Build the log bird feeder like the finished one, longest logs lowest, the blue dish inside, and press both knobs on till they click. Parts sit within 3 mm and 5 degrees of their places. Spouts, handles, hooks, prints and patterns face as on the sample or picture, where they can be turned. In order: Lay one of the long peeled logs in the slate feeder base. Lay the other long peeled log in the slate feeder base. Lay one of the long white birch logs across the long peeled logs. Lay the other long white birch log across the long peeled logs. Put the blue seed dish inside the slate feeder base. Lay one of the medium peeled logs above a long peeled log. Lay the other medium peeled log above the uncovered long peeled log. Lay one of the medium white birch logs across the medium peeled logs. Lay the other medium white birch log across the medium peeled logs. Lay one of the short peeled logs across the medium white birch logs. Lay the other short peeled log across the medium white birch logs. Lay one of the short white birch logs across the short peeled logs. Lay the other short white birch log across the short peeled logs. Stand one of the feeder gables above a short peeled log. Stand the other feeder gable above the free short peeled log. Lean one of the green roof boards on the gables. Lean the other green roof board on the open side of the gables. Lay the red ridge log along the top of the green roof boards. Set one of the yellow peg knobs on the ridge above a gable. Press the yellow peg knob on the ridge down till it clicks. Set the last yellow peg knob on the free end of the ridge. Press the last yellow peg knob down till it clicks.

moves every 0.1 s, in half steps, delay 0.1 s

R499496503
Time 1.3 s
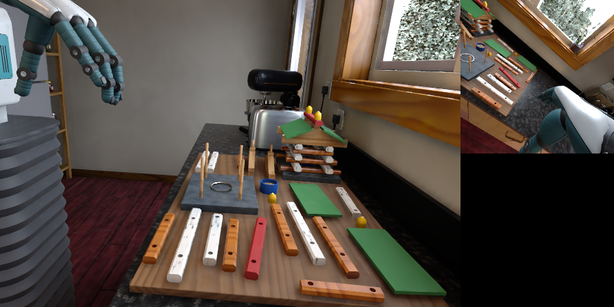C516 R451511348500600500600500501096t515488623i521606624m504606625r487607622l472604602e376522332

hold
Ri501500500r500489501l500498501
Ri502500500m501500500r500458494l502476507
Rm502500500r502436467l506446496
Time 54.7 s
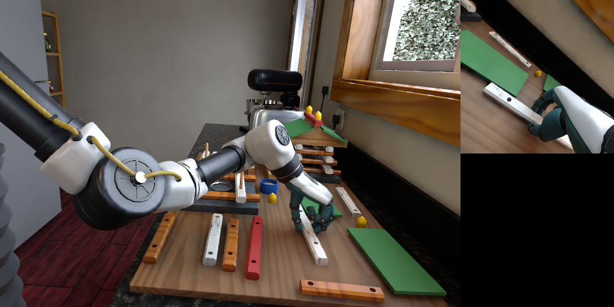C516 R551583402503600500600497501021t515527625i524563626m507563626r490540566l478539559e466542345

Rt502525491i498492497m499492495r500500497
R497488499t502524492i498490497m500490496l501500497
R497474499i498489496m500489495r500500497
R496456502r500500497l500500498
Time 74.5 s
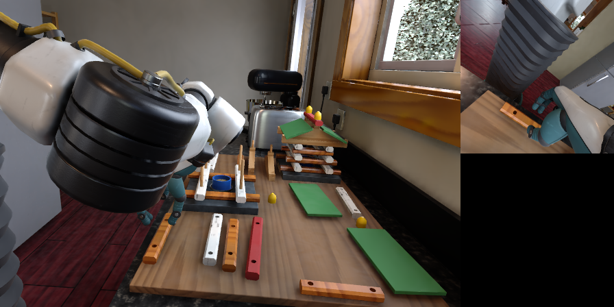C516 R472573383498600500400498502032t515523624i524570625m507571625r490540566l479539560e481514310

R499508503
R498520505
R496532506498500501500
R496536505
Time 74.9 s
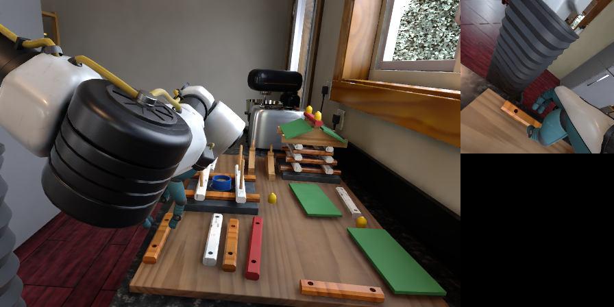C516 R472576383498600500400498502032t515523624i524570625m507571625r490540566l479539560e479518311

R497534504
R498530501
R498518501
hold
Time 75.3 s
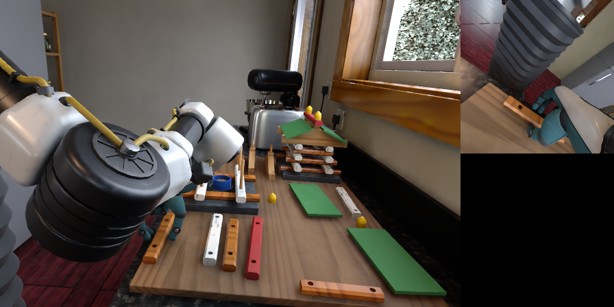C516 R472583384497600500400497502033t515523624i524570625m507571625r490540566l479539560e474528313

hold
Rt500504500i500495500m500495500
hold
Ri500495500m500495500
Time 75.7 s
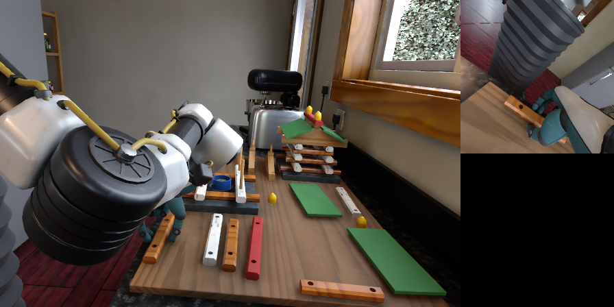C516 R472584384498600499400498502030t515524624i524568625m507568625r490540566l479539560e473529313

Rt500504500i500495500m500495500
Rt500504500i500495500m500495500
Rt500504500i500495500m500495500
Rt500501500i500495500m500498500
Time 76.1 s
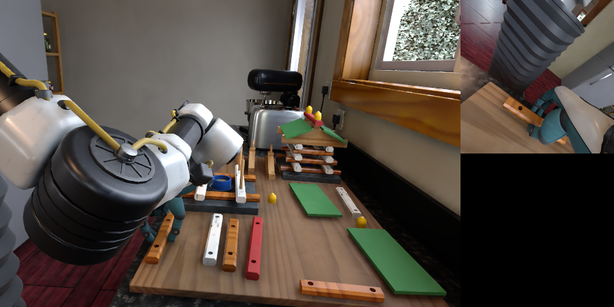C516 R472583384498600499400498502022t515525625i524562626m507563625r490540566l479539560e474529313

Rt500506499i500498499m500498499r500500499
Rt501515496i499495498m499494497r500500497l500500498
Rt502524492i498491496m499491495l501500497
R496498502t502524492i498490496m499490495r500500497
